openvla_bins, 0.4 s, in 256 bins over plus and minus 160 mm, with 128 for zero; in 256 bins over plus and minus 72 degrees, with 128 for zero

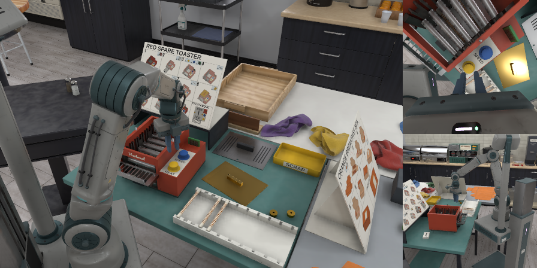R -100 46 1168, 0 81 58, 89 -27 38, 19. Base. Camera 913, 0 -82 -58

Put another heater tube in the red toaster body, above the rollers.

158 173 119 128 152 144 43 128 128 128
